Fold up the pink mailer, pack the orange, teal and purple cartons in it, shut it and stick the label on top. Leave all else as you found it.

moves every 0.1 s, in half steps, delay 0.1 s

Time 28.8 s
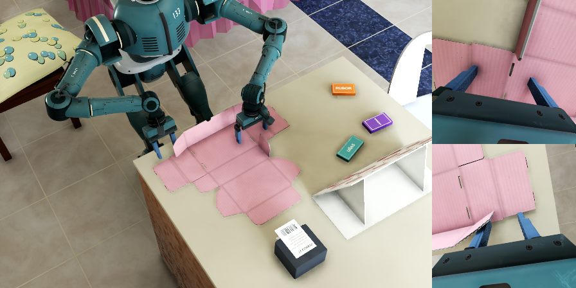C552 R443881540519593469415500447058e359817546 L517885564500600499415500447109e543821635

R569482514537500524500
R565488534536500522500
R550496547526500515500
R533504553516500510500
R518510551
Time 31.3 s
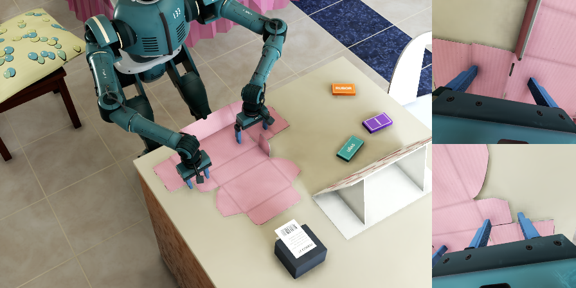C552 R470884509509599506416511447058e402820545 L517885564500600499415500447109e543822635

R500514500
R502510499
hold
hold
hold
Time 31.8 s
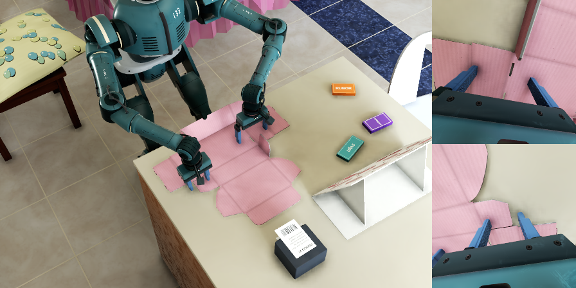C552 R470886509508600505416510447058e402821545 L517885564500600499415500447109e543822635

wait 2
R511508496502498499500 L501522504
R522506497 L501524504
R528506502501498497500
R526504509
R522496510
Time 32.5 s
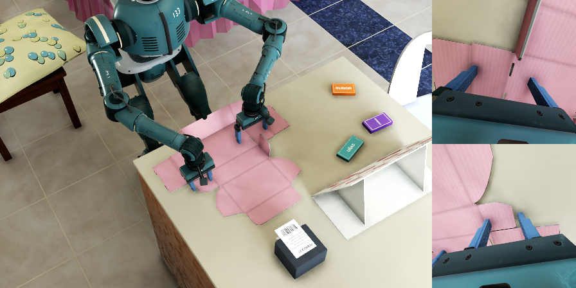C552 R472886509508600505416509447058e406821547 L517885564500600499415500447109e543822635

R513484507
R515468508501498497500
R518462511
R524462516
R524468516
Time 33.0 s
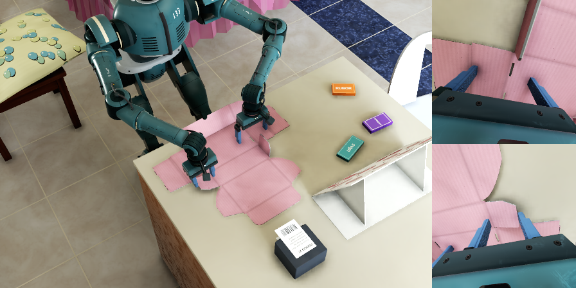C552 R475880510508600505416509447059e407819547 L517885564500600499415500447109e543822635

R502490499
R476516484
R476544482
R494556494
R510536505
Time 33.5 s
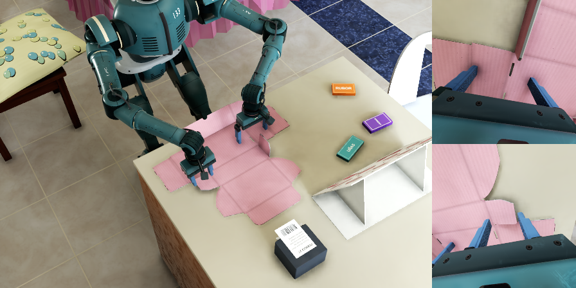C552 R473880509509599506416510446058e405819546 L517885564500600499415500447109e543822635

R516502510
R525472513
R534458521
R547458529
R557470537502498499500
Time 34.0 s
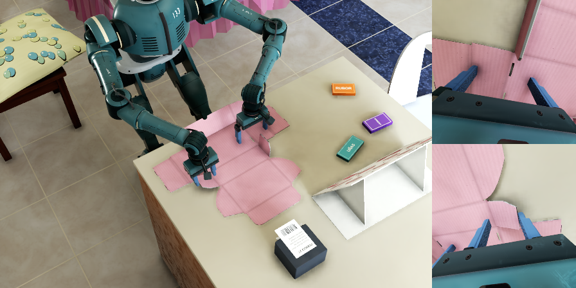C552 R476879511508600505416509447059e408818547 L517885564500600499415500447109e543822635

R557488537496500508500
R554500533492500513500
R549508531492500513500
R544516526
R539526524
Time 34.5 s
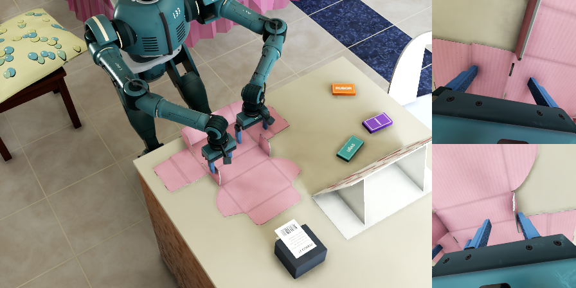C552 R490876520501600501416501446058e424816555 L517885564500600499415500447109e543822635

R533532519
R525534513
R518532509
R509526503
R504520501
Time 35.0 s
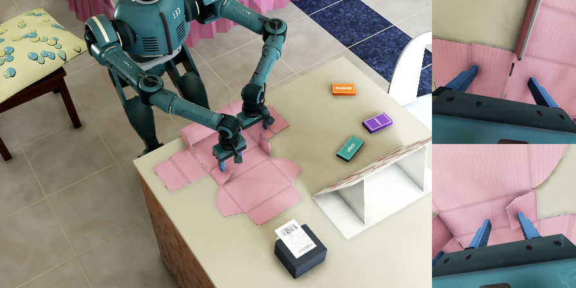C552 R498883525500600500416500446058e433820562 L517885564500600499415500447109e543822635

hold
R499504498
R489480491
R476456482 L499518504
R455452476 L498484507500502500500
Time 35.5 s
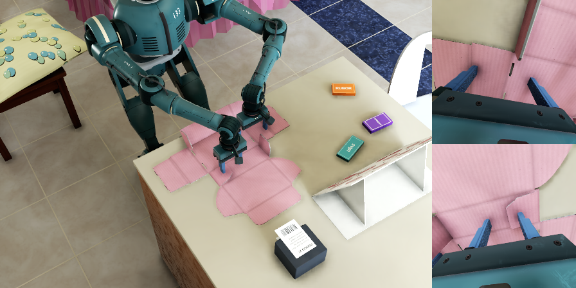C552 R497881524500600500416500446058e430818560 L517885564500600499415500447109e543822635

R442468482500500500540 L495444512499502498460
R442494508500500500540 L492410513495500497460e512456513
R451516536500500500540 L487408525495500497460e517450522
R453528550501500502540 L481432548495500497461
R453530552 L474458571497500497500
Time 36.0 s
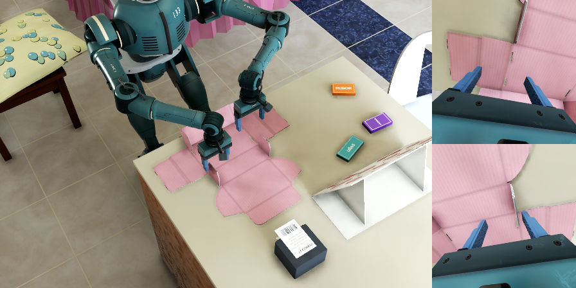C552 R484877525500600500416500446079e413816549 L515870567502600497415500447088e546814638

R455526552 L471476582497498497500
R458530548 L469492589497498499500
R475528529 L472504592497498499500
R491526511 L477512593497498499500
R499524503 L482520591497498499500e519506561
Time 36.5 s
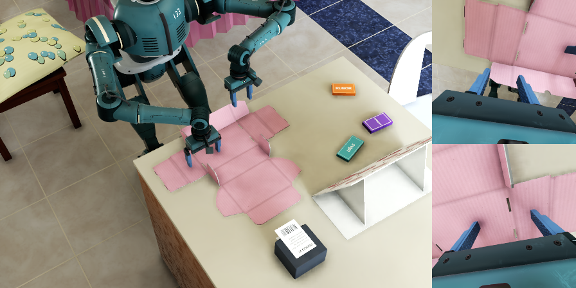C552 R474885537500600500416500446110e400819545 L508864590504600493416500446058e553812653

R500522500 L486526584497500499500e514504558
L491520551499500498500
L497510518
hold
hold
